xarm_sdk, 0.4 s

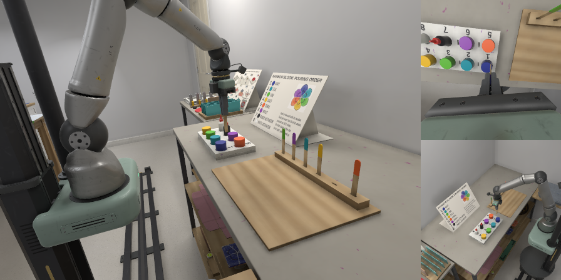R 495 147 181, 0 0 -100, 16 -99 0, 2. Base. Camera 208 -686 383, 24 91 -33, 95 -29 -11
arm.set_servo_cartesian([494.8, 146.6, 181.5, -179.9, 0.0, 9.1])
arm.set_gripper_position(12)
base.move(0.0, 0.0, 0.0)

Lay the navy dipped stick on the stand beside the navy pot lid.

arm.set_servo_cartesian([473.8, 197.0, 128.9, -180.0, 0.2, -1.3])
arm.set_gripper_position(2)
base.move(0.0, 0.1, 0.0)
